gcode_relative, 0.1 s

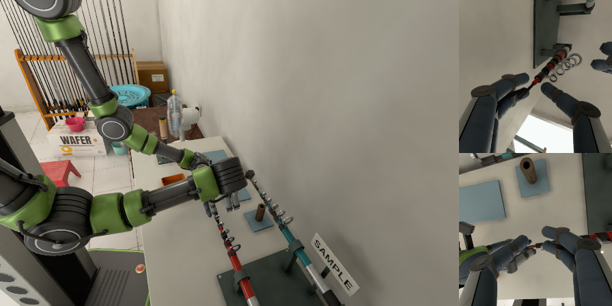R 564 47 174, 19 16 -97, 30 -95 -10, 19, tips 0 -19 146, 12 17 146, -12 17 146. L 511 67 91, 31 -85 -42, 9 -41 91, 16, tips 0 16 145, 12 -17 147, -12 -16 146. Base. Camera 512 -446 747, 5 79 -61, 100 0 9

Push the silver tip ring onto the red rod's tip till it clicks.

T1 G91 G1 X-1.7 Y0.0 Z1.2 A2.3 B-3.2 C1.3 S19.0
T2 G91 G1 X-2.4 Y4.5 Z0.2 A1.4 B-3.5 C0.0 S16.4
